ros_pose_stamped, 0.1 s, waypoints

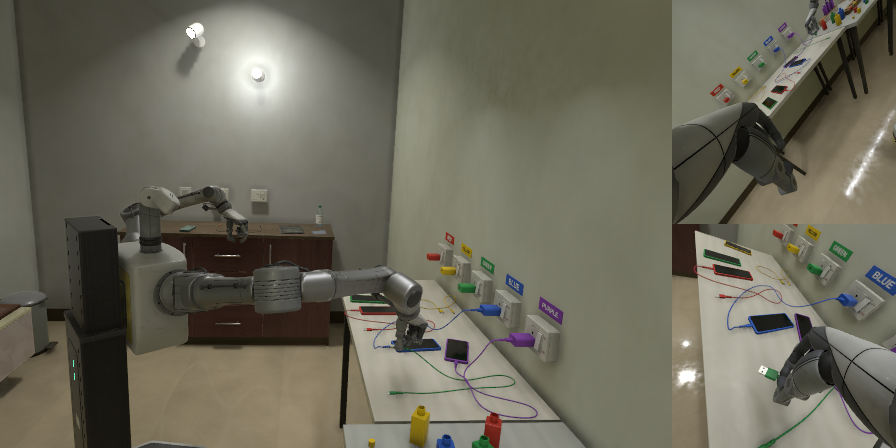R 548 -612 97, -9 14 -99, 98 17 -7, 0, tips 19 45 123, 19 60 123, 7 48 71, -11 45 63. L 541 370 204, 4 -7 -100, -50 86 -8, 12, tips 16 -31 123, 18 -70 124, 7 -47 80, -11 -43 71. Base. Camera -383 -1406 690, 63 75 -19, 77 -63 4
right_pose: {position: {x: 0.5485, y: -0.6118, z: 0.0974}, orientation: {x: -0.644, y: -0.760, z: -0.026, w: 0.082}}
right_gripper: {position: 0.0000}
right_thumb: {thumb_x: 0.0186, thumb_y: 0.0447, thumb_z: 0.1227}
right_index: {index_x: 0.0192, index_y: 0.0596, index_z: 0.1235}
right_middle: {middle_x: 0.0074, middle_y: 0.0478, middle_z: 0.0712}
right_ring: {ring_x: -0.0106, ring_y: 0.0451, ring_z: 0.0632}
left_pose: {position: {x: 0.5407, y: 0.3701, z: 0.2043}, orientation: {x: -0.257, y: 0.966, z: -0.040, w: 0.012}}
left_gripper: {position: 0.0116}
left_thumb: {thumb_x: 0.0164, thumb_y: -0.0309, thumb_z: 0.1225}
left_index: {index_x: 0.0181, index_y: -0.0705, index_z: 0.1238}
left_middle: {middle_x: 0.0065, middle_y: -0.0470, middle_z: 0.0798}
left_ring: {ring_x: -0.0107, ring_y: -0.0434, ring_z: 0.0711}
base: {forward: 0.0000, left: 0.0000, turn_left: 0.000}

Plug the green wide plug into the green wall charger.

right_pose: {position: {x: 0.5799, y: -0.6090, z: 0.1188}, orientation: {x: -0.796, y: -0.592, z: -0.069, w: 0.103}}
right_gripper: {position: 0.0002}
right_thumb: {thumb_x: 0.0216, thumb_y: 0.0702, thumb_z: 0.1082}
right_index: {index_x: 0.0248, index_y: 0.0351, index_z: 0.1060}
right_middle: {middle_x: 0.0074, middle_y: 0.0478, middle_z: 0.0716}
right_ring: {ring_x: -0.0106, ring_y: 0.0451, ring_z: 0.0635}
left_pose: {position: {x: 0.5408, y: 0.3699, z: 0.2043}, orientation: {x: -0.264, y: 0.964, z: -0.041, w: 0.010}}
left_gripper: {position: 0.0121}
left_index: {index_x: 0.0180, index_y: -0.0698, index_z: 0.1239}
left_middle: {middle_x: 0.0063, middle_y: -0.0468, middle_z: 0.0798}
left_ring: {ring_x: -0.0107, ring_y: -0.0434, ring_z: 0.0712}
base: {forward: -0.0002, left: 0.0008, turn_left: 0.001}
